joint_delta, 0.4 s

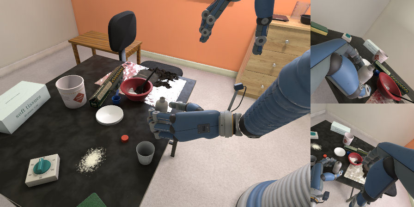R joints 143 -2 37 109 87 34 -72, 659 20 354, 2 5 -100, 100 -2 2, 143, tips 27 -10 198, 37 158 200, 7 160 200, -22 160 194. L joints 87 12 32 92 6 81 44, 811 152 87, 82 -43 -37, -47 -88 -1, 72, tips 26 -26 198, 37 -124 200, 7 -124 200, -22 -125 194. Torso joints 304. Camera 626 638 551, 32 -70 -64, -89 -46 5

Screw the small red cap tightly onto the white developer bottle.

R379577506519159515844468t500518500i500482500m500481500r500481500 L628541471636576436389490t500492500i500508500m500508500r500508500
